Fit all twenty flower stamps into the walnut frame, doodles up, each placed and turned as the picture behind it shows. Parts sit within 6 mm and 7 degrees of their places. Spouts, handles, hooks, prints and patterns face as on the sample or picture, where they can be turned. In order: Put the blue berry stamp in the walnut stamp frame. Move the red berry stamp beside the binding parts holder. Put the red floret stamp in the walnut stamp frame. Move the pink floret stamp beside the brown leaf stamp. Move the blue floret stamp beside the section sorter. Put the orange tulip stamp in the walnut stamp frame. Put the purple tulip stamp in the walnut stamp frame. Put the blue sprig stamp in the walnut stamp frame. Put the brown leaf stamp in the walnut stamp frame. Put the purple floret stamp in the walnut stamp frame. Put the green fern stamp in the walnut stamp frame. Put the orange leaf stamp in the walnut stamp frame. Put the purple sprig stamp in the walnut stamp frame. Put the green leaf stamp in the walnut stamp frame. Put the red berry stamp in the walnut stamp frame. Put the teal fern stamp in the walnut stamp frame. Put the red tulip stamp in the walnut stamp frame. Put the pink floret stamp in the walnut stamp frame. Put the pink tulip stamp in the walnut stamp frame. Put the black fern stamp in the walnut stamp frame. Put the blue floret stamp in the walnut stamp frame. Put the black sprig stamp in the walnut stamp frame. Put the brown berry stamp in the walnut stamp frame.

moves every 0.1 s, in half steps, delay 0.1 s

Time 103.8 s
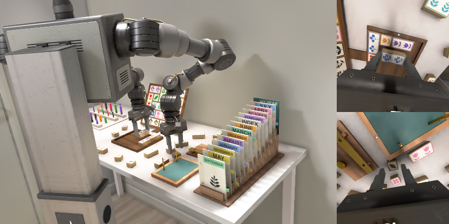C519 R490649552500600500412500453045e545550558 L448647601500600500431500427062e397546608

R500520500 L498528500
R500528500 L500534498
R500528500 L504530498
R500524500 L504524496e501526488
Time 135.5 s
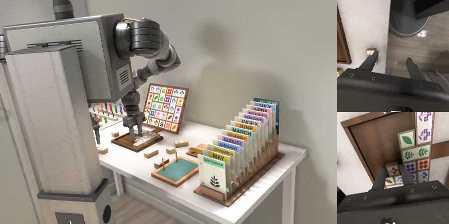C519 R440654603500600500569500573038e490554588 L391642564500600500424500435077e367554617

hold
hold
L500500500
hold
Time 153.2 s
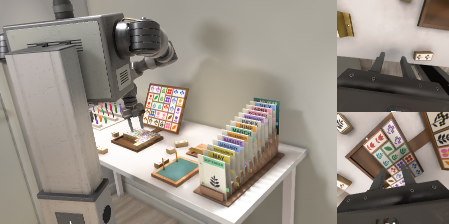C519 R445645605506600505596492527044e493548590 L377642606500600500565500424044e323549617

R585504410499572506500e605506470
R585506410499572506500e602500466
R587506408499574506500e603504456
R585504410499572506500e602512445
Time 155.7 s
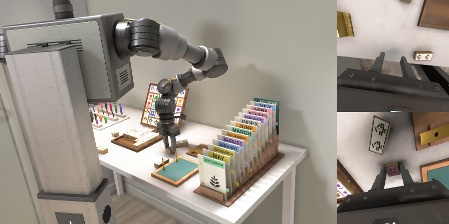C519 R483656566500600500567500425032e538559561 L377642606500600500565500424044e323549617

hold
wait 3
R500488500
R500476500
R489470505
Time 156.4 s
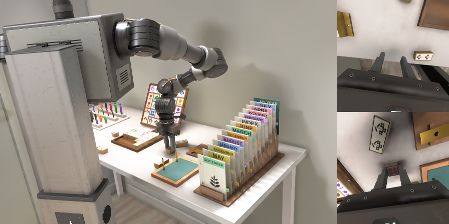C519 R483655566500600500567500426030e538558561 L378642606500600500565500424044e323549617

R477470510e481480530
R456472522500498500500e459484546
R439474530498496500500e440488557
R416478542498496500500e419496565
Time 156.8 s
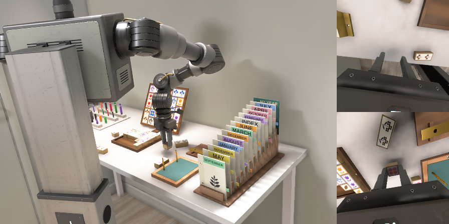C519 R479649568500600501567501426030e534555567 L378642606500600500565500424044e323549617

R401480549500494500500e401490571
R395482552500494500500e388472576
R395486552500494500500e387472566
R397488552500496500500e393482550
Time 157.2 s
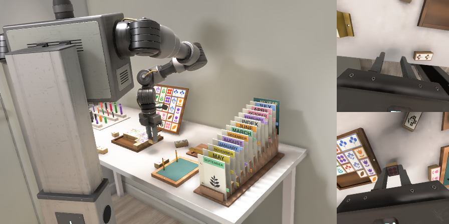C519 R460645577500600500570500428030e516552580 L378642606500600500565500424044e323549617

R401492549500496500500
R418494542502496500500
R433500532502496502500
R456504522
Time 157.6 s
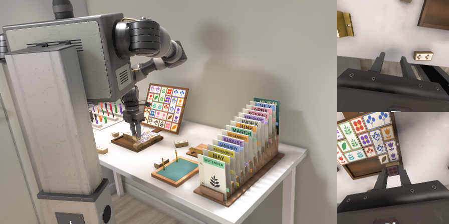C519 R439644588500600500572500431030e493550589 L377642606500600500565500424044e323549617

R473510513500498500500
R487514507
R496516502
R500512500
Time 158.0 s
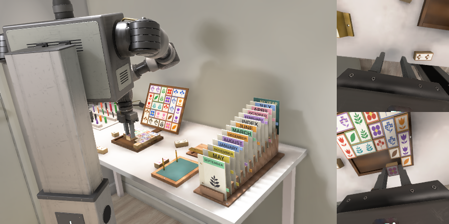C519 R434645590500600500573500432030e489551589 L377642606500600500565500424044e323549617

hold
hold
hold
R500510498
R500520498
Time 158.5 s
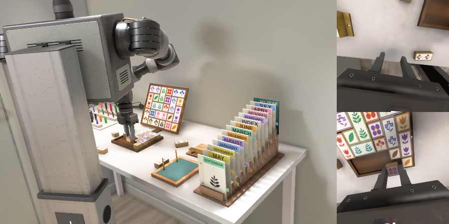C519 R434647590500600500573500432030e489552589 L377642606500600500565500424044e323549617

R502524500500502500500
R504522504
R504522502
R502522500
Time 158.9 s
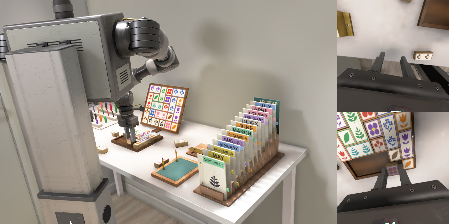C519 R435652591500600500572500431030e489556588 L377642606500600500565500424044e323549617

R500516500
R500508500500500500510
R500502500500500500504
hold
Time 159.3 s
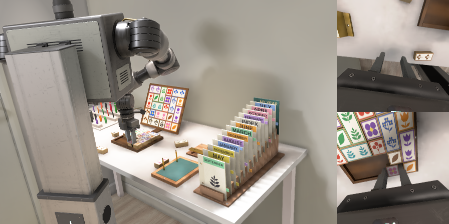C519 R435654591500600500572500431030e488557587 L377642606500600500565500424044e323549617

hold
hold
hold
hold
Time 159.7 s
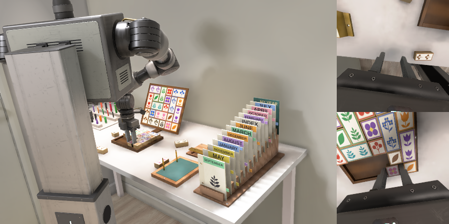C519 R435655591500600500572500431034e488557587 L377642606500600500565500424044e323549617

hold
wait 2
R500492500485498485500
R500484500473498471500e406470519
R500486498476500476500e416466518
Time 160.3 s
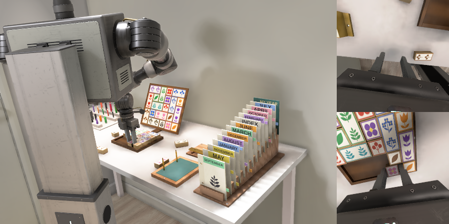C519 R435653590509599491572487432034e480555589 L378642606500600500565500424044e323549617

R505494494e467478509
R511500489
R517498488
R511482493500500500500
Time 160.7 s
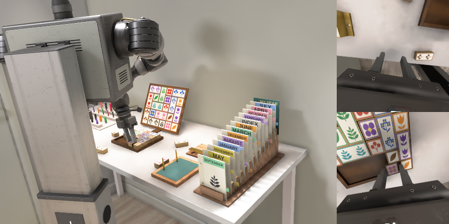C519 R436653589514598486571480433034e476552590 L377642606500600500565500424044e323549617

R502466498500502498500
R501458492502510498500e511466511
R512464477504520498540e525462510
R532474455508538499540e548476505
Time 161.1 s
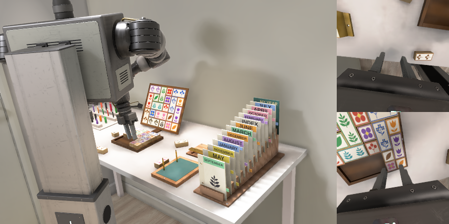C519 R437646588514598487568481429034e478548591 L377643606500600500565500424044e323549617

R551484433512556499540e562482500
R567492410514574499540e579500490
R574498395516588500527e590520479
R577504387516596502500e596538467
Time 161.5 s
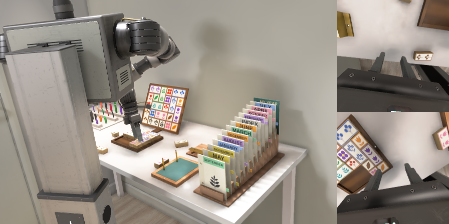C519 R450643571509599492526490404077e495546590 L378642606500600500565500424044e323549617

R579506387514596503500e590540460
R579508391512594503500e585546454
R574510397510590505500e577548447
R563510412508576505500
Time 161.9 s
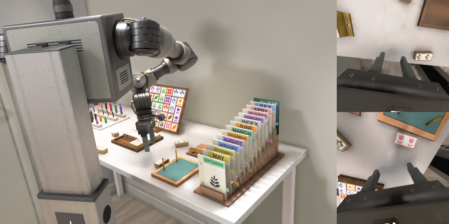C519 R464645551504600497470498405077e508553584 L378642606500600500565500424044e323549617

R549510428506562505500
R533512451504542502500
R521512468502526500500
R509512487500512500500
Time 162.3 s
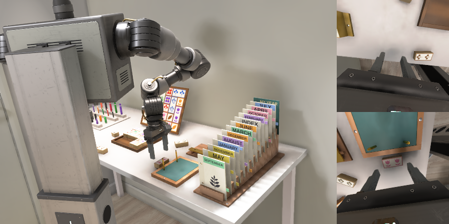C519 R473647538500600500436500423077e520560574 L378642606500600500565500424044e323549617

R502512496e520516476
hold
hold
hold
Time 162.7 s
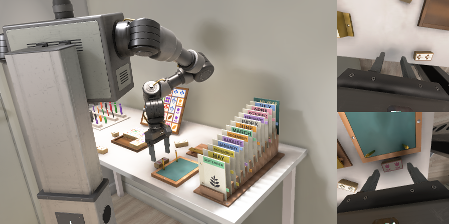C519 R473649537500600500433500425077e524563570 L377642606500600500565500424044e323549617

hold
R500514502
R502526502
R502534502
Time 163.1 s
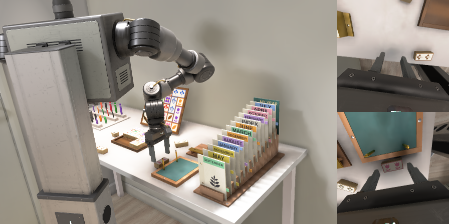C519 R473651538500600500433500425077e524564569 L377642606500600500565500424044e323549617

R502532500
R500522500
R498510500500500500478
R498504502
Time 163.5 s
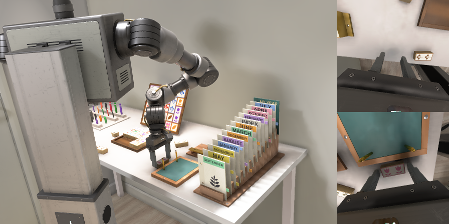C519 R474656538500600500433500425077e527568564 L378642606500600500565500424044e323549617

hold
hold
hold
hold
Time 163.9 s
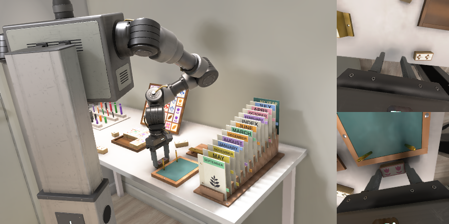C519 R473656538500600500433500425062e527568564 L377642606500600500565500424044e323549617

R500498500500500500492
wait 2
R500500500
hold
R500498500
R500490500
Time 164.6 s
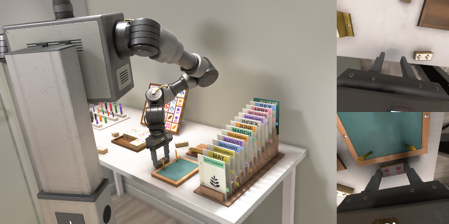C519 R473656538500600500433500425062e527568564 L378642606500600500565500424044e323549617

R500478500
R500468500
R498464502500498500500
R491468511500492500500
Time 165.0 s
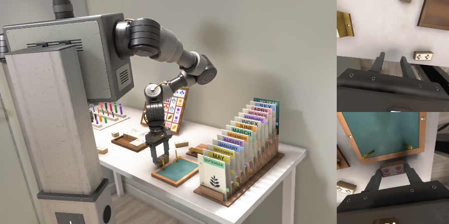C519 R473650538500600500434500425062e525565568 L378642606500600500565500424044e323549617

R484472525500484500500
R469478547500468500500
R457484568500454500500
R441488593500438500500
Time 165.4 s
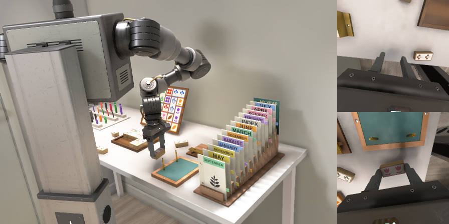C519 R468646546500600500450500413062e519559576 L378642606500600500565500424044e323549617

R429490610500428500500e443458549
R424492617502424500500e437458548
R424492619502422500500
R424494619502420500500
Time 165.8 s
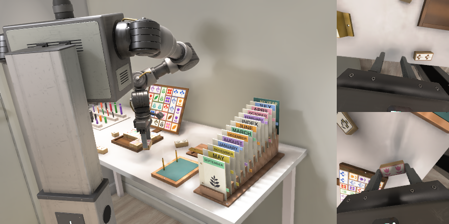C519 R454644569500600500499500400062e507551585 L377642606500600500565500424044e323549617

R424494619500420500500
R427496614500422500500
R429496610502426502500e421464527
R441498593502436502500e428472519
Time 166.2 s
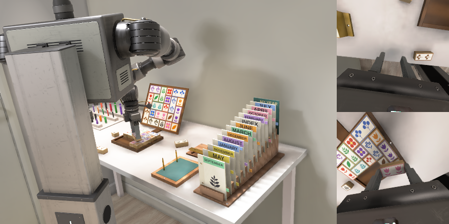C519 R440644589501600499545499410062e496547590 L378642606500600500565500424044e323549617

R453500574502450500500
R469506549502466500500
R483510531502478500500
R492514515
